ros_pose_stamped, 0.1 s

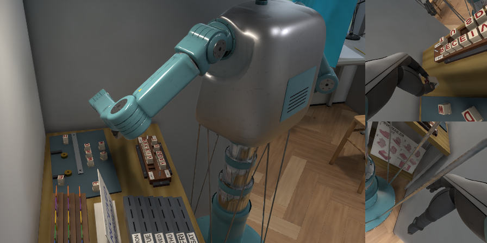R 161 -151 -5, -11 -10 -99, 76 63 -15, 96, tips 15 -12 123, 21 106 124, 4 106 125. L 372 317 88, 29 3 -96, -11 99 0, 6, tips 15 -33 124, 15 -62 125, 7 -45 62. Base. Camera -578 987 869, 57 -63 -53, -71 -70 7
right_pose: {position: {x: 0.1608, y: -0.1507, z: -0.0049}, orientation: {x: -0.423, y: -0.903, z: 0.068, w: 0.030}}
right_gripper: {position: 0.0960}
right_thumb: {thumb_x: 0.0150, thumb_y: -0.0120, thumb_z: 0.1231}
right_index: {index_x: 0.0212, index_y: 0.1056, index_z: 0.1242}
right_middle: {middle_x: 0.0040, middle_y: 0.1063, middle_z: 0.1253}
left_pose: {position: {x: 0.3722, y: 0.3171, z: 0.0877}, orientation: {x: -0.054, y: 0.987, z: 0.009, w: 0.149}}
left_gripper: {position: 0.0057}
left_thumb: {thumb_x: 0.0150, thumb_y: -0.0327, thumb_z: 0.1239}
left_index: {index_x: 0.0154, index_y: -0.0621, index_z: 0.1247}
left_middle: {middle_x: 0.0068, middle_y: -0.0447, middle_z: 0.0624}
base: {forward: 0.0000, left: 0.0000, turn_left: 0.000}

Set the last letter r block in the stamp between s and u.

left_pose: {position: {x: 0.3193, y: 0.2868, z: 0.0877}, orientation: {x: 0.063, y: 0.987, z: -0.008, w: 0.149}}
left_gripper: {position: 0.0000}
left_thumb: {thumb_x: 0.0161, thumb_y: -0.0467, thumb_z: 0.1194}
left_index: {index_x: 0.0173, index_y: -0.0479, index_z: 0.1200}
left_middle: {middle_x: 0.0068, middle_y: -0.0447, middle_z: 0.0623}
base: {forward: -0.0003, left: 0.0000, turn_left: 0.000}
